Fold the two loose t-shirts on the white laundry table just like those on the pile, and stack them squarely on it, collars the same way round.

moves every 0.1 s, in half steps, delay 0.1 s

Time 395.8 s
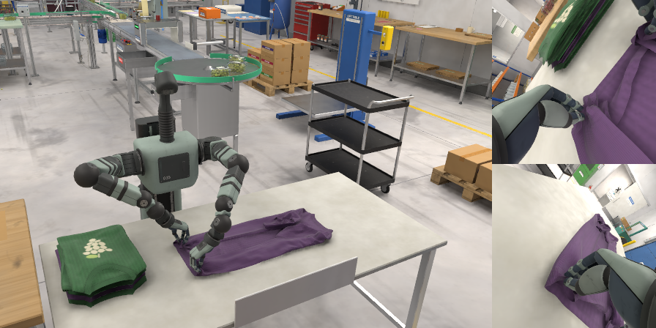C526 R440778636502600501591498542003t512533603i517547606m504550606r489548603e360690612 L461778593501600501591498542001t513465604i519452606m503451607r488452603e498703666

R494500500501500497500t500490500i500510499m500507499r501508499 L496498501501500497500t500512499i499491499m500493498r502493499
Rt500497500i500504500 L496500501501500497500i500497499
R496498500501500497500 L496498501501500497500i500499500m500498500
R496498500 L496498501
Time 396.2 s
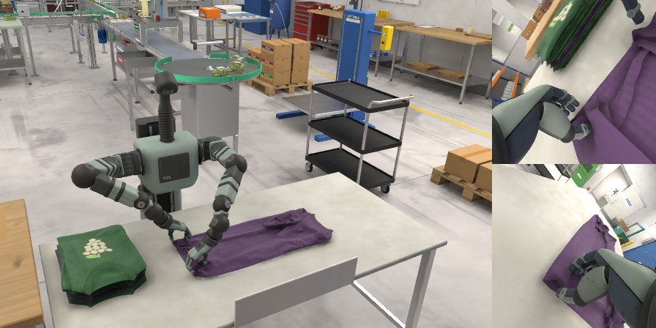C526 R439778635504600501591496542037t513514604i518564605m504563605r490564602e358691613 L461778593503600502591496542036t513485604i518436605m503437605r490436602e496703665

L496498501499500498500t500500501
hold
hold
L501498504t500499500
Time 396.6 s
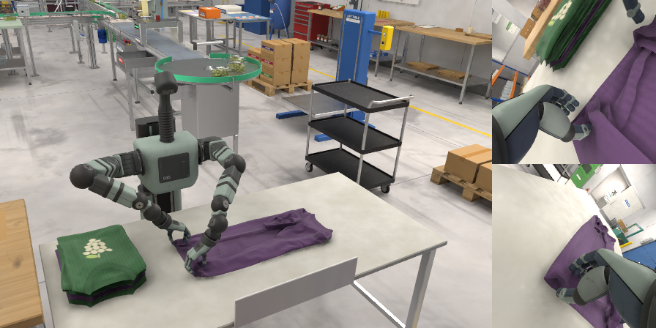C526 R438778635504600502591495542037t513514604i517564606m504564605r490564602e357692613 L460778592505600502591495542037t513486605i518436605m503436605r490436602e495703664

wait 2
R496494501501500497500 L496492501501500497500
R491488499504500492500 L492486496502500495500
R487478499504500488500 L489478493505500490500
R485472501507500485500 L492472490507500485500
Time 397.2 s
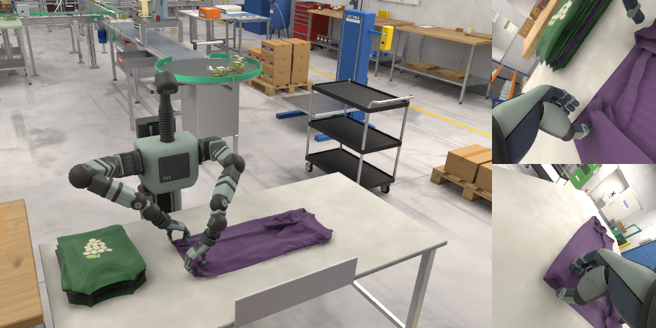C526 R438777635507600503590493542037t513514604i517564606m504564605r490564602e354692613 L459777592506600503591493542036t513485604i518436605m503436605r490436602e493702664

R486470509509500484500 L498470488507500485500
R489474517507500485500 L506472487504500488500
R494480517506500487500 L511478489504500492500
R497486516504500492500 L511484494502500495500
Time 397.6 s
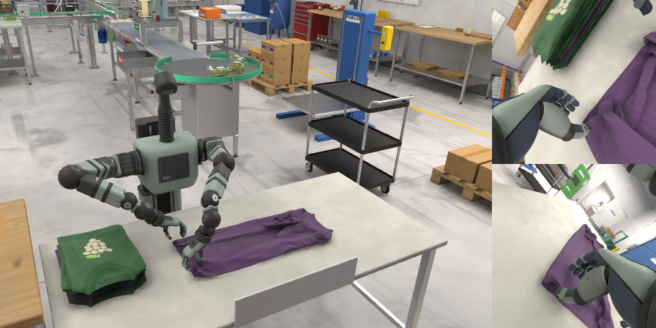C526 R435771636518598508589480541037t513514604i517564606m504564605r490564602e344695616 L459771589516598507589482541036t513485604i518436605m503436605r490436602e483699661

R498492511 L506492498
hold
hold
R501500502
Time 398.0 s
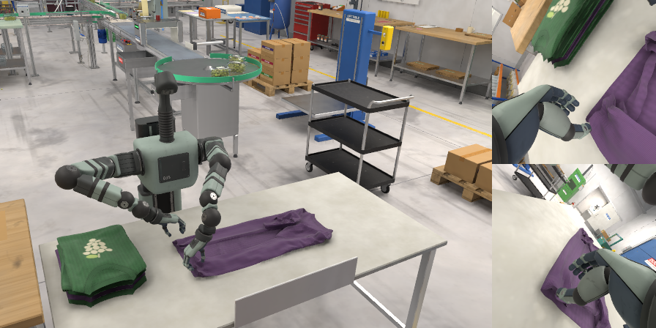C526 R434769638522597510588476541037t513514604i517564606m504564605r490564602e341695618 L460769588519598509589479541036t513485604i518436605m503436605r490436602e480700661

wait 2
R501504502501500497500 L502504506
R501512502 L502512506
R501520502501500497500 L501520504501500497500
R500526500500500496500 L501526504
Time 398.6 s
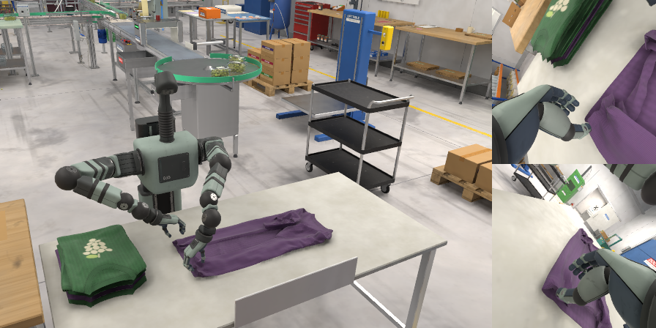C526 R434771638523597511588475541037t513514604i517564606m504564605r490564602e341697617 L460771588519598508589479541036t513485604i518436605m503436605r490436602e480700660

R500528500500500496500 L501528504501500497500
R501528502502500495500 L504528505e491530493
R501528502 L504528505
R500528500501500497500 L504526505499500498500
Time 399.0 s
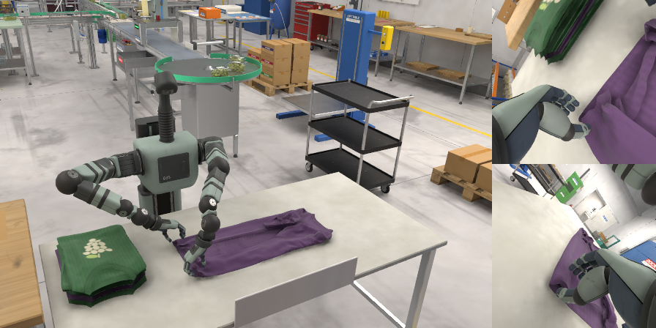C526 R434776637526596512587472540037t513514604i517564606m504564605r490564602e341701616 L461777588521597510588477541036t513485604i518436605m503436605r490436602e479705660

R501522502501500497500 L504522505
R501516502501500497500e501522497 L501516504501500497500
Re497514499 L500508504
hold
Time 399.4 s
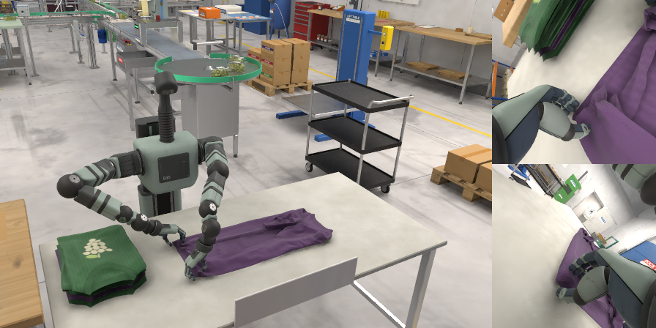C526 R435781637528595513586470540037t513515604i517564606m504564605r490564602e342704615 L461781588521597510588476541036t513485604i518437605m503436605r490436602e477708659

hold
hold
R503506503501500497500t500500501i500498500m500499500r500499500 L505504507501500497500t500498500i500500501m500501500r500501500
R506504504502500495500t500504501i500494500m500495500r500495500 L507504506502500495500t500495500i500503500m500505500r500505500
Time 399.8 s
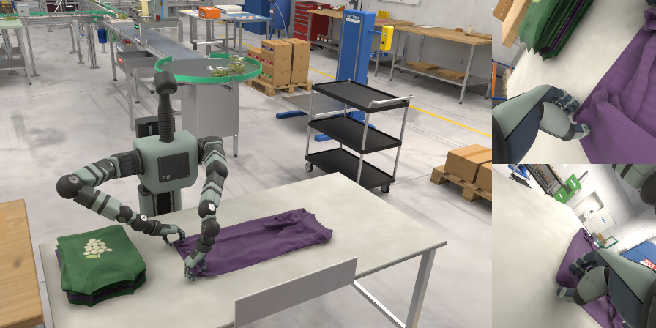C526 R434781637528595512586470540035t513516604i517564606m504564605r490564602e342704615 L461781588522597510588476541035t513485604i517438605m503437605r490436602e477709659

R506506504502500495500 L507504508504500492500i500504500
R506506504502500495500t499504500i500494500m500495500r500496500 L507504508504498492500t500495500i500505500m500505500r500504500
R506506504502500495500t499504500i500494500m500495500r500496500 L507504508504498492500t500496500m500505500r500504500
R507506506502500495500t499503500i500494500m500495500r500496500 L509502507504500492500t500496500i500503501m500505500r500504500
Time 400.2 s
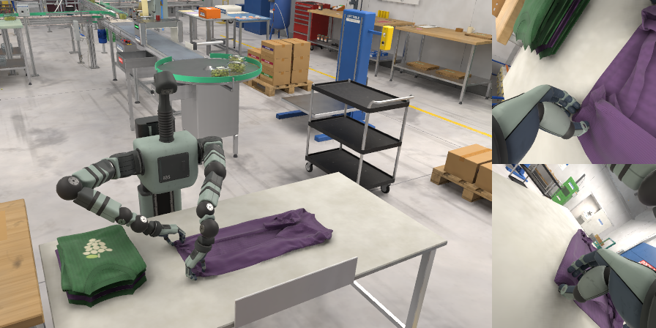C526 R435781638531594514585466540024t513522604i517557606m504559605r490559602e342706615 L462781588526596512587472541025t513480605i517443605m503442605r490441602e475709659

R506506504502500495500t500503500i500494500m500495500r500496500 L507502508504500492500t500496500i500503501m500505500r500504500
R506504504502500495500t500502500i500494499m500495500r500496500 L507502506504500492500t500496500i500504500m500505500r500504500
R506504504503500497500t500502501i500494500m500495500r500496500 L507504506504500494500t500496500i500505500m500505500r500504500
R504504505503500497500i500494500m500495500r500496500 L507502506502500495500t500495500i500504500m500505500r500504500
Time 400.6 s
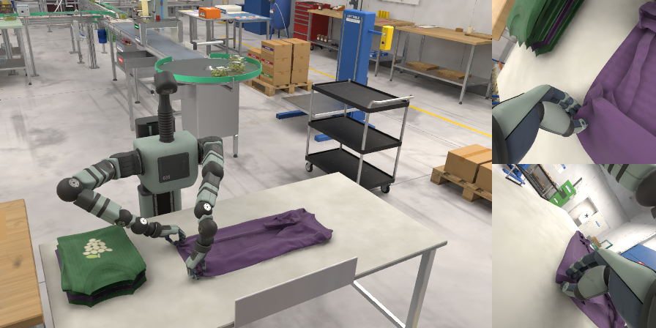C526 R437782638534593515584463539012t513527604i517550605m504553605r490554602e342707615 L463782588531594514585466540015t513475605i517448605m503448605r490446602e473709658

R504504505502500495500t500502501i500495500m500495500r500496500 L505502509502500493500t500495500i500504500m500505500r500504500
R505504507502500495500t500503500i500493499m500495500r500496500 L505502509504500492500t500495500i500504500m500505500r500504500
R507506506t500504500i500493499m500495500r500496500 L505502507504500492500t500495500i500504501m500505500r500504500e493502498
R506506504501500497500t500504500m500495500r500496500 L505502507502500495500t500495500i500504501m500505500r500504500e502494499
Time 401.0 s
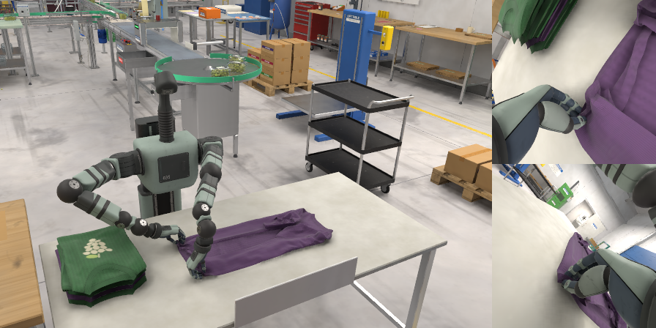C526 R437782639537591517583459539003t512531604i518545606m504547606r490550602e342709615 L464782589535592516584462539004t513471605i517454605m503454605r490451602e471711658

R503506503501500497500t500504500i500494498m500494499r500496500 Lt500494500i500505500m500506500r500504500e503498501
Rt500499500m500494499r500495500 Lt500492499i501506498m500506499r500504500
Ri500497499m500493499r500495500 Lt500493498i500503499m500502499r500505500
Rt500502500i499498500m500497499r500495500 Lt501481493i499510496m501506496r500507500
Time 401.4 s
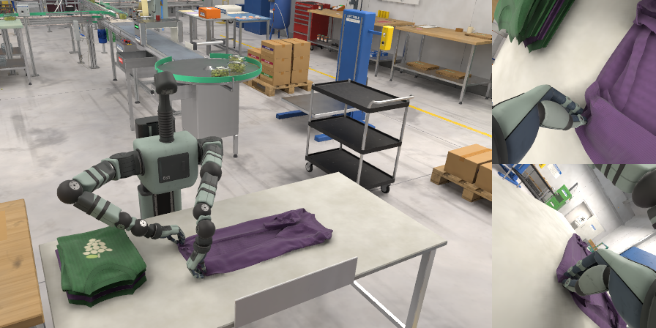C526 R438782639539590518582457539000t512531605i518543606m504544606r490544602e342710615 L464782589537592517583460539002t513471606i518457606m503457607r490455602e471709658

R501506502t501514496i499493497m500496497r500494500 Lt503470487i498516493m501509495
Rt503525490i498486494m500493495r500496500 Lt504463481i498520490m501512494
Rt505533483i498481490m501489494 Li498520490
hold
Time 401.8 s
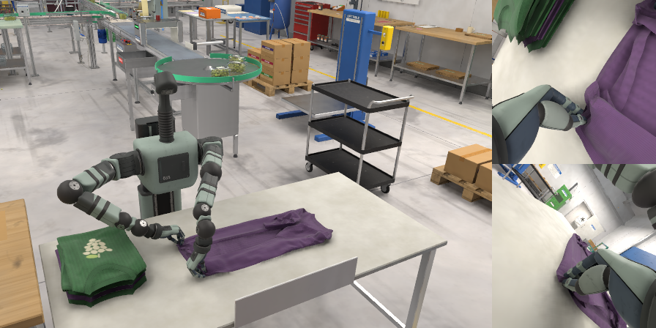C526 R438782639539591518582457539000t512532605i518542605m503542605r490539602e342710615 L464782590537592517583460539000t512470606i517458605m503457606r490461602e471709658

Rt505531483
hold
Ri498480490
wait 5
R508494505500500504500 L509492507
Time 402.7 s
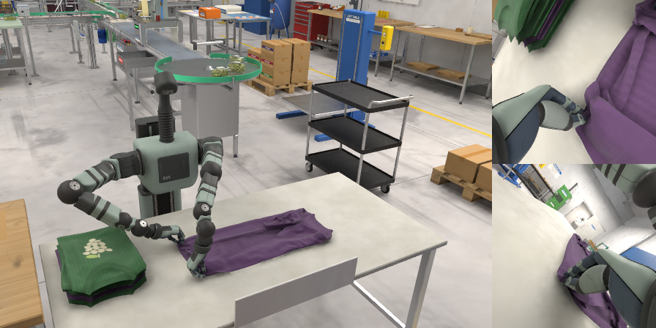C526 R438782639539590518582457539000t512534604i518542606m502542605r490538602e342710615 L464782589537592517583460539000t513470606i518458605m503457606r490462602e471709658

R516484509498500507500 L517480511498500505500
R525468514495500508500 L525466514497500510500
R530456518493500511500 L530456518493500511500
R535452519492500514500 L534452522494500513500
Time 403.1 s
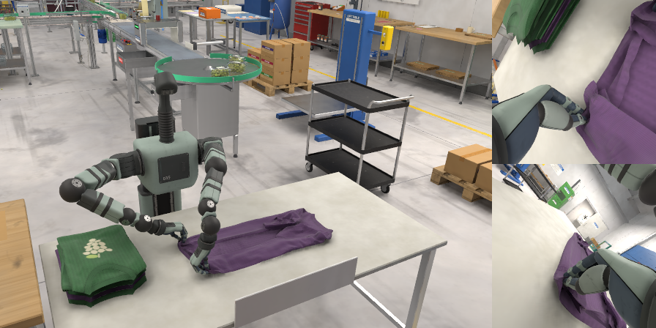C526 R441778640534593516584462539000t512534604i518542606m502542605r490538602e345707614 L468778591533593516585464539000t513470606i518458605m503457606r490462602e476704659

R535454519493500515500 L534452522493500515500
R535454519493500515500 L534454522494500517500
R534456517491502516500 L533456520492500518500
R529464515493502515500 L530464517492500514500
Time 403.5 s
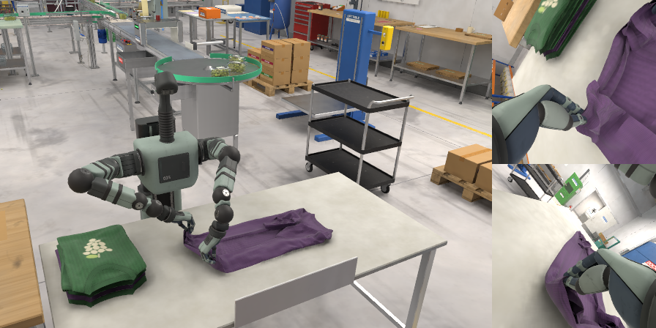C526 R449768644524596511587474541000t512535604i518543606m502542605r490538602e354696612 L475768594522597510588476541000t513470606i518458605m503457607r490462602e489693665

R522474513495500510500 L522474513495500510500
R511486507498500505500 L510486509498500507500
hold
R498498501 L499498503
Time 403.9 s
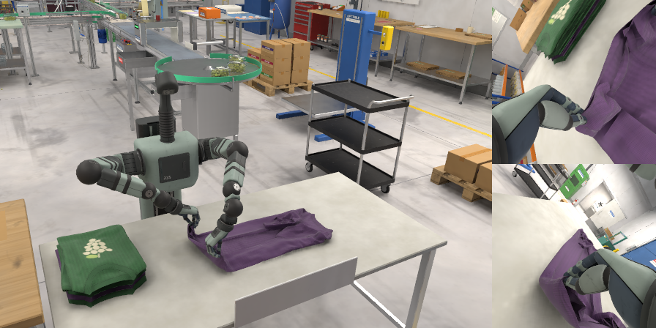C526 R452764645517598508589481541000t512535604i518543606m502542605r490538602e362688613 L479764596515599507589483541000t513470606i518458605m503457607r490462602e497689669

R499498503
hold
hold
hold
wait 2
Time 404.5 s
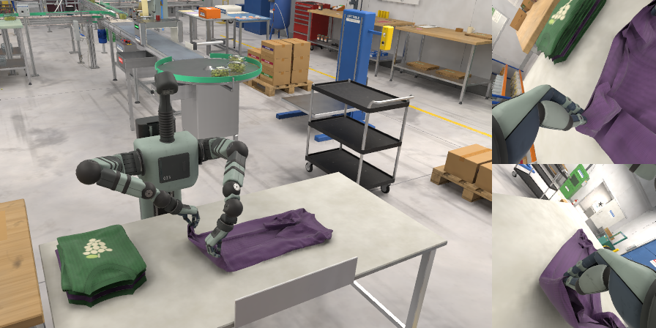C526 R452763645518598508589481541000t512535604i518543606m502542605r490538602e362688613 L478763596515599508589483541000t513470606i518458605m503457607r490462602e497689669

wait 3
R508490505498500505500 L508490505497500503500
R517478511495500508500 L517478511496500508500
R530464517492500514500 L528464517494500513500
R535456519492500518500 L536456521491500516500
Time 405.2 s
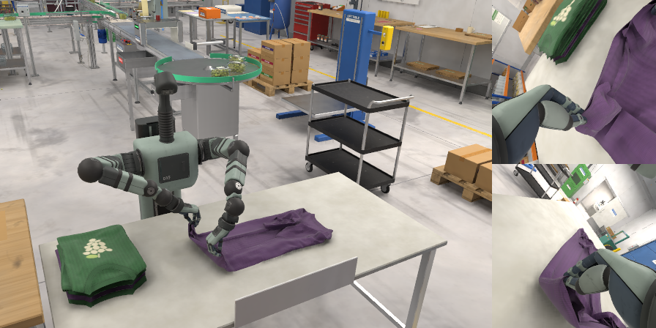C526 R454762646515599506590484542000t512535604i518543606m502542605r490538602e365684614 L480762597513599506590485542000t513470606i518458605m503457607r490462602e500688671

R539452519492500518500 L538452522491500516500
R537452520492500518500 L536452521493500515500
R530460517492500514500 L528460517495500515500
R519472512495500510500 L519472512495500510500
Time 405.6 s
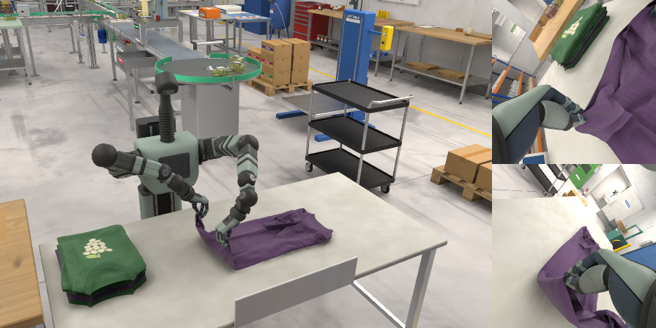C526 R461752650502600501591498542000t512535604i518543606m502541605r490538602e378672620 L487752600502600501591498542000t513470606i518458605m503457607r490462602e509685678

R508484505 L509486507498500505500
hold
R498500501 L498498501
hold
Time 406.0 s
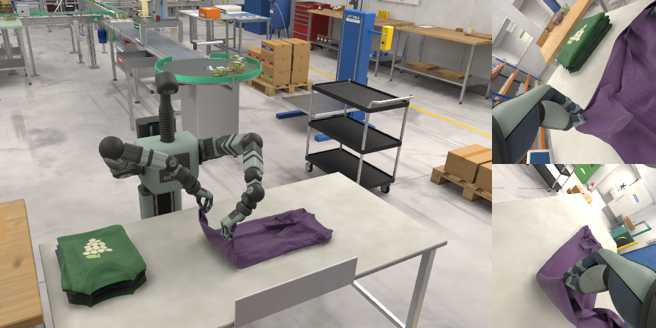C526 R464748651497600499591503542000t512535604i518543606m502541605r490538602e382668623 L490749602497600499591503542000t513470606i518458605m503457607r490462602e512685681

hold
hold
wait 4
B500502500
B500509500
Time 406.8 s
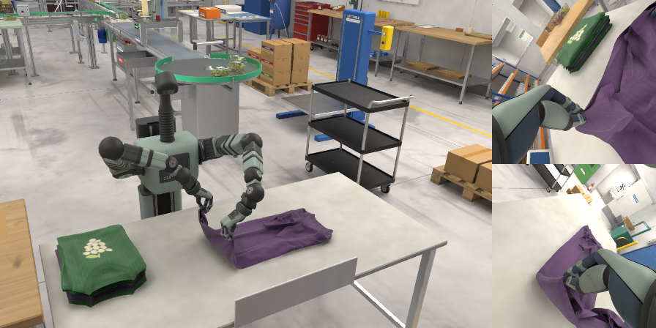C526 R464749651497600499591503542000t512535604i518543606m502541605r490538602e382669623 L490749602497600499591503542000t513470606i518458605m503457607r490462602e512685681

L500498504498500501500 B501520500
L504500505 B502531500
R507500506 B503541500
B503549500
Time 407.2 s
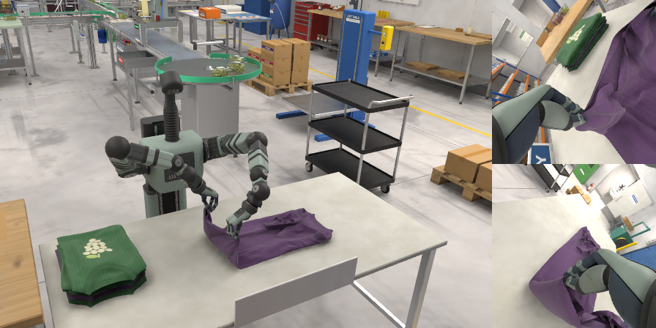C526 R472749655497600499591503542000t512535604i518543606m502541605r490538602e389669626 L498748605497600498591503542000t513470606i518458605m503457607r490462602e519685684

L501498504 B504556499
R499498503498500501500 B504561499
B504564500
B504566500
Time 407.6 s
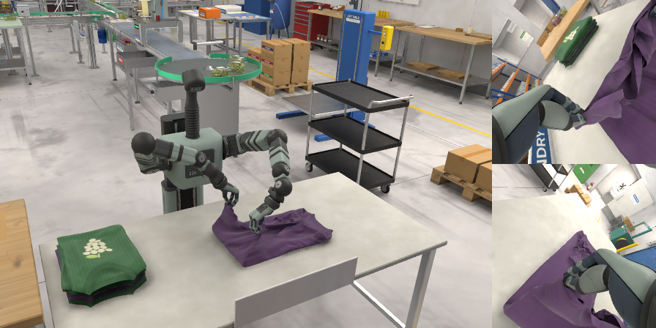C526 R494749665497600498591503542000t512535604i518543606m502541605r490538602e409668636 L520749615497600498591504542000t513470606i518458605m503457607r490462602e540685694

B504567500
B504566500
B504562500
B504557500
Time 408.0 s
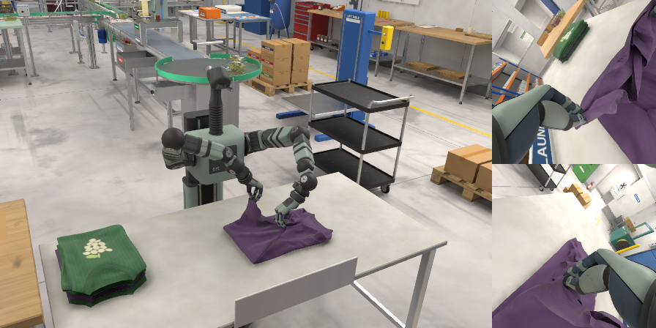C526 R520749677497600498591504542000t512535604i518543606m502541605r490538602e434668648 L546749628497600498591504542000t513470606i518458605m503457607r490462602e565685706

B503551499
B503543500
B502534500
B502524500
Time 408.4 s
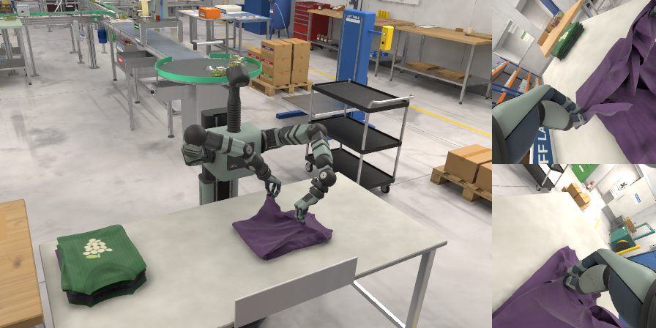C526 R539749686497600498591504542000t512535604i518543606m502541605r490538602e454668657 L565749636496600498591504542000t513470606i518458605m503457607r490462602e585685715

B501513500
hold
hold
hold
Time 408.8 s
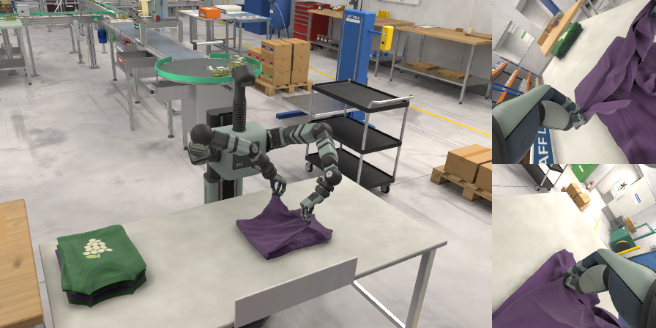C526 R543749687497600498591504542000t512535604i518543606m502541605r490538602e460668660 L569749638497600498591504542000t513470606i518458605m503457607r490462602e591685717

hold
hold
hold
hold
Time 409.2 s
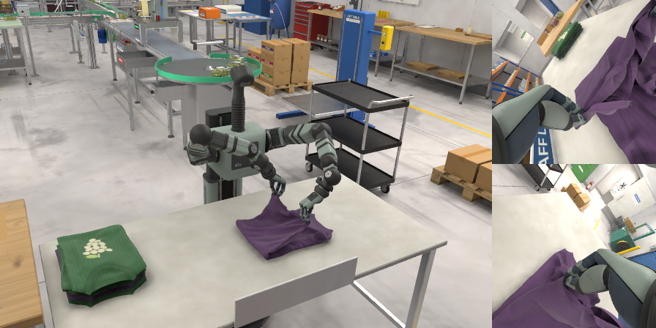C526 R542749687497600498591504542000t512535604i518543606m502541605r490538602e461668660 L569749638497600498591504542000t513470606i518458605m503457607r490462602e591685717

hold
hold
hold
hold
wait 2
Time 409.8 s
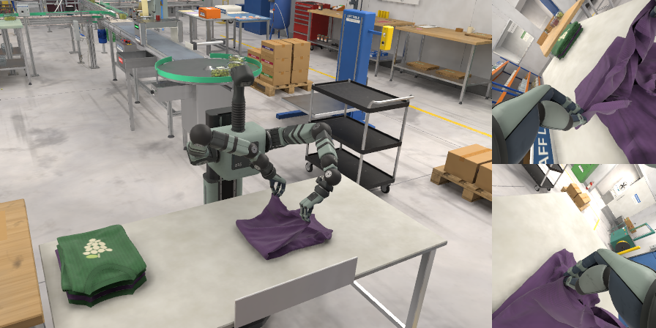C526 R542749687497600498591504542000t512535604i518543606m502541605r490538602e461668660 L569749638497600498591504542000t513470606i518458605m503457607r490462602e591685717

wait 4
R501500502
R509502507499500503500 L507502506499500503500
R520504514498500505500 L519506510498500505500
R536510521496500508500 L532512516496500508500
R545516524495500508500 L539514519495500510500
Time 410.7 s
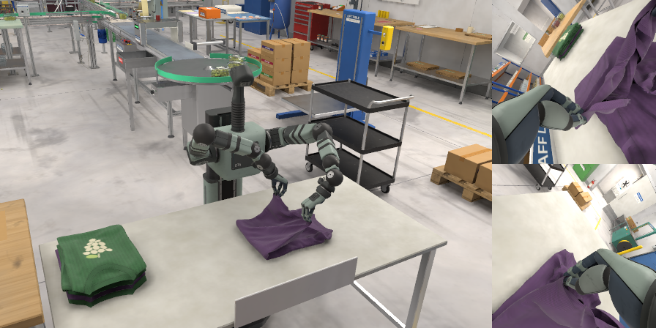C526 R545749689494600497590506542000t512535604i518543606m502541605r490538602e464668661 L571750639494600497591506542000t513470606i518458605m503457607r490462602e593686718

R548520527495500510500 L542518521495500510500
R548520527495500510500 L539522519495500510500
R546522525495500510500 L537524520495500510500
R543526522493500511500 L537528520494500513500
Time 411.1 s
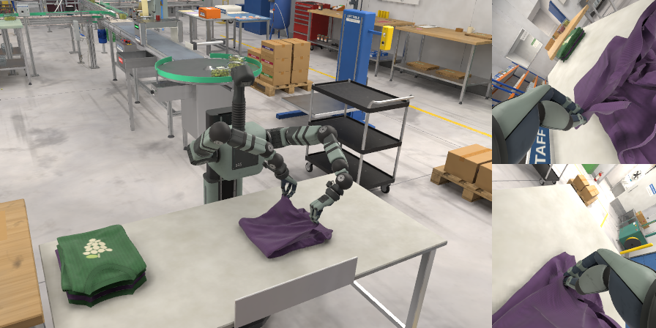C526 R556754694487599494590515542000t512536604i518543606m502542605r490538602e479668666 L580754642487599494590515542000t513470606i518458605m503457607r490462602e599690722

R543530522492500514500 L537530518492500514500
R541532523492502514500 L536532516493500515500
R538536522492502514500 L534536517493500515500m501512493
R535536519494500513500 L530538517492500514500
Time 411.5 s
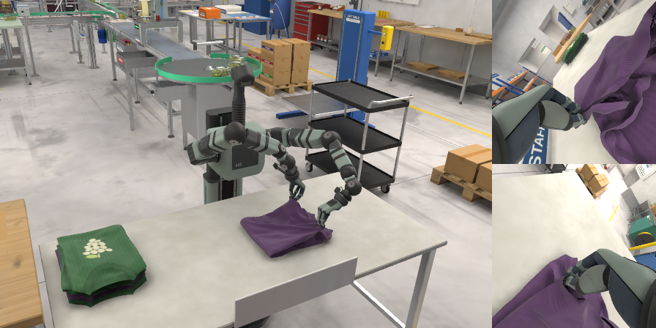C526 R565761698477597489588526540000t512536604i518543606m502542605r490538602e494671674 L588761646476597489588526541000t513470606i518458605m503457607r490462602e605698726

R526530514496500512500 L522530513493500511500
R516524509496500508500 L514522510496500508500
R507512506497500503500 L506510504
L499502503
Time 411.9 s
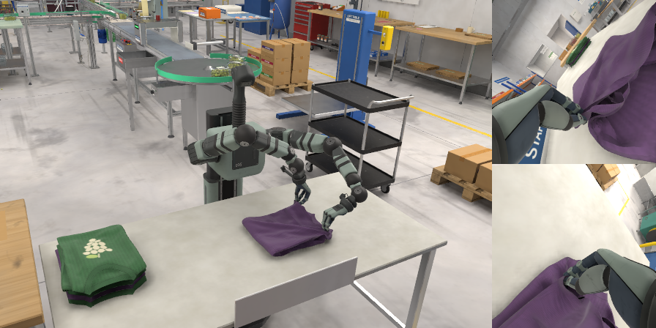C526 R570767701469594486585534540000t512536604i518543606m502542605r490538602e505676681 L593767648469594486585534540000t513470606i518458606m503457607r490462602e608706728

L496498501500500500500
hold
hold
L496498501
hold
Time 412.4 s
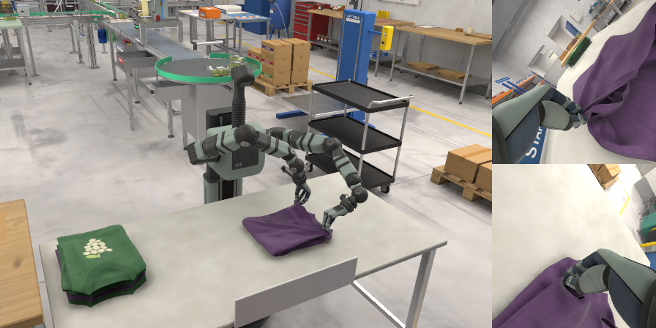C526 R570767701469594486585534540000t512536604i518543606m502542605r490538602e505676682 L593767648469594486585534540000t513470606i518458606m503457607r490462602e608707728

R496498500
hold
hold
R496498501
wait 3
Re502516489
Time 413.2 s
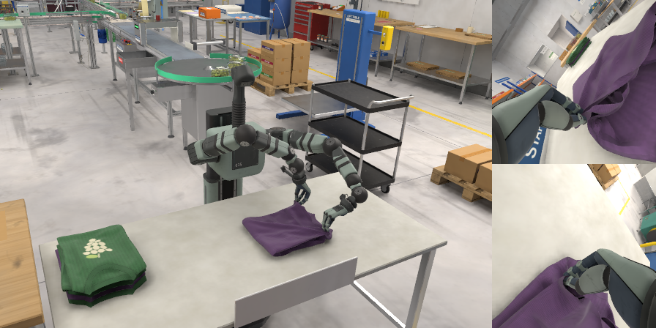C526 R570767701469594486585534540000t512536604i518543606m502542605r490538602e505676682 L593767648469594486585534540000t513470606i518458606m503457607r490462602e608707728

Re502528476
Re503538469
Re504542471
Re505544473
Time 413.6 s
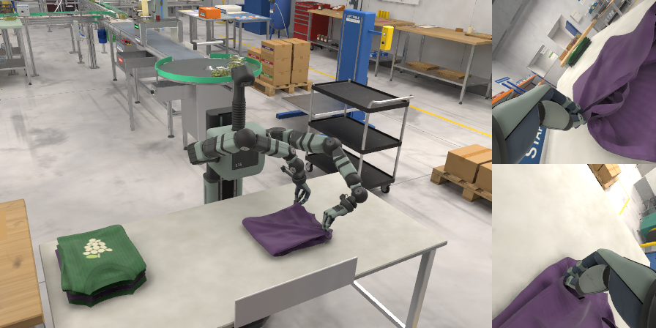C526 R570767701469594486585534540000t512536604i518543606m502542605r490538602e505680678 L593767648469594486585534540000t513470606i518458606m503457607r490462602e608707728

R499500503e506538483 L499500503
R501504504498500501500e509524496 L500502506
R505510509499500503500 L502506510499500503500
R509512514499500503500 L504508511
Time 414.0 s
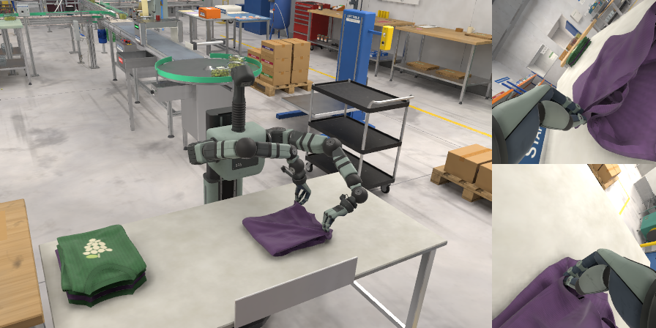C526 R570767701469594485585534539000t512536604i518543606m502542605r490538602e506687674 L593768648469594486585534540000t513470606i518458606m503457607r490462602e608707728

R513514517499500503500 L507512514499500503500
R513516517499500503500 L507512514499500503500
R512514515499500503500 L507510512499500503500
R509510512 L504506511
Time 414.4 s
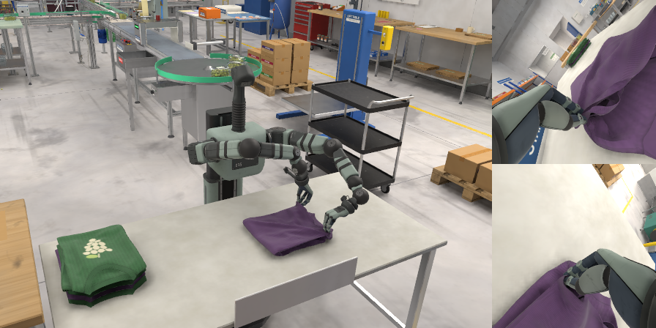C526 R573771704467593485584536539000t512536604i518543606m502542605r490538602e510690678 L595770651467593485585536539000t513470606i518458606m503457607r490462602e609709730

R505508507e511516507 L501504508
Re507514502
hold
hold
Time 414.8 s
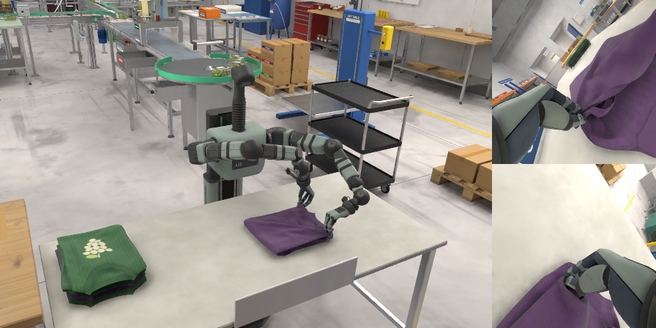C526 R575773706466593485584537539000t512536604i518543606m502542605r490538602e512692679 L596771652466593485584537539000t513470606i518458606m503457607r490462602e610710731

hold
hold
hold
L496498500
hold
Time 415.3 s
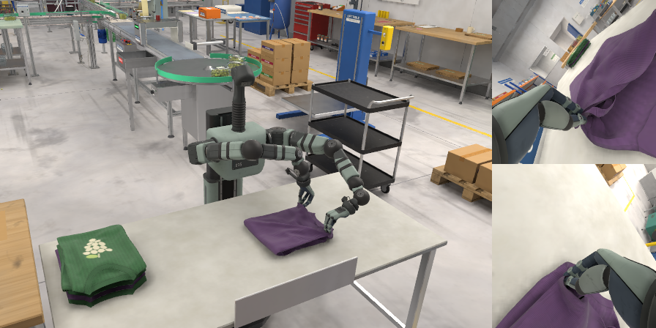C526 R575772706466593484584537539000t512536604i518543606m502542605r490538602e512692679 L596771652466593485584537539000t513470606i518458606m503457607r490462602e610710730

hold
L496498501
hold
Rt504528485
R499498503501500497500t503519490i498488494m501497497r499505501 L499498503t503474488i499511495m500505496r499495501
R501498504502500495500t501497499i499505499m500512500r499514501 L501498504502500495500t501496497i500494500m500490500r499486502
R501500504502500493500t500480501i500520500m501519500r498524500 L502498506504500492500t500514499i500481500m500483499r499478501
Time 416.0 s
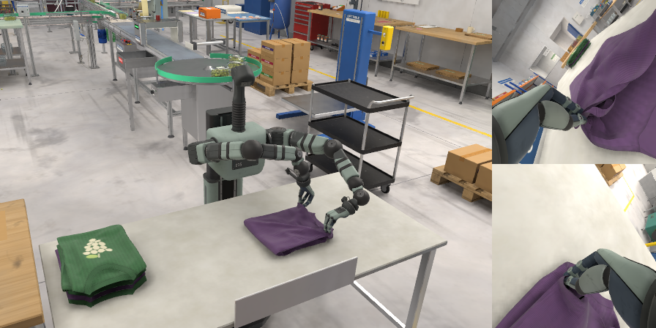C526 R575772706467593485584536539000t512536604i518544606m502542605r489539602e512692679 L596771652466593485584537539000t513470606i518457606m503456607r490461602e610710730

R501500504502500493500t501476502i500518500m501520501r500518500 L501496504504500492500t499519499i499479499m501481498r499477501
R502500506504500494500t501478501i500518499m502515500r501510499 L502498506502500493500t499520500i499482499m501485499r501486499
R504500505504500492500t500490500i500507499m501507500r501507499 L504500505502500493500t500509500i499491500m500493500r501493499
R502502506504500492500t500498500 L504500505504500492500t500502500i499497500
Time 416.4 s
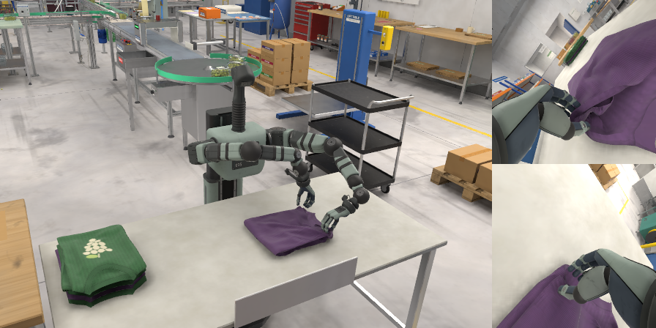C526 R576773707471595487586532540034t512516605i517562606m503563606r489560603e511693677 L597771653471595487586532540035t512484605i518438605m503437605r488437604e609708730

R501500504504500492500 L504498505504500492500r500499499
R504500505504500492500 L505498507504500492500t500499500i500501500
R507500506502500493500 L507498508504500494500
R510502509502500495500 L512498508504500494500
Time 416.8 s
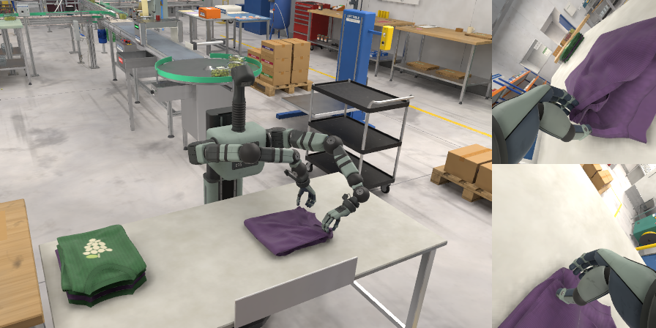C526 R577773707477597489588526541039t513514605i518565605m504565605r489565602e510694675 L599772654476597489588526541039t513487605i517435605m503435606r489435602e609705730

R512502510504500494500 L515500511504500492500
R512502510504500492500 L515500511502500493500
R512500510504500492500 L513498512502500493500
R512492510502502493500 L516490513504500492500
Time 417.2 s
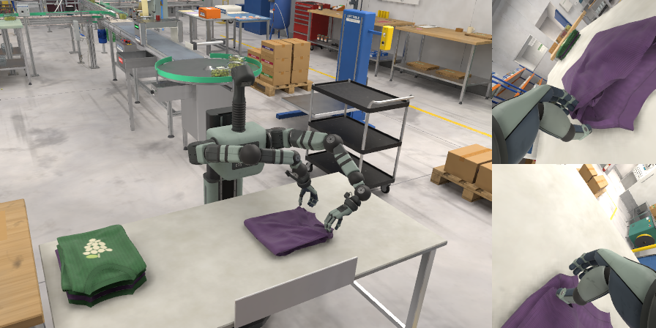C526 R581774709481598491589521541039t513514605i518565605m504565605r489565602e510695675 L602772655481598491589521541039t513486605i517435605m503435606r489435602e609703730

R512480510502504493500 L516480515504500492500
R505464509503510490500 L511466513504500492500
R498450507505514490500 L504456511504500492500
R489444500503520490500e478480482 L495452504505500492500
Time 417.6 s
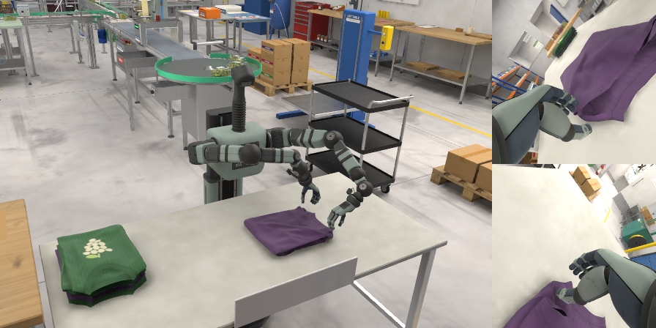C526 R584770711486599494591515538039t513514605i518565605m504565605r489565602e510694675 L606769658486599493590515542039t513486605i517435605m503435606r489435602e609699731

R482444496501524491500e476480481 L488454502505500492500
R476440492501526491500 L483452500504500492500
R473438491502526493500 L480452499504500492500
R476446492502520495500 L482458498502500493500
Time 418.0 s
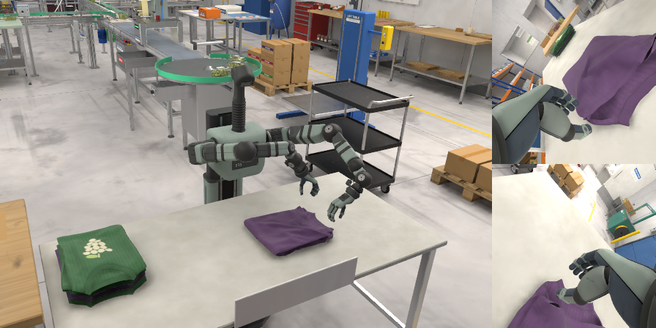C526 R581758711492600497597508523039t513514605i518565605m504565605r489565602e504689671 L605759659492600497590509542039t513486605i517435605m503435606r489435602e607690732

R479462495502514495500 L485468499502500495500
R489480498501508497500 L492482501
R495492498
R498498501
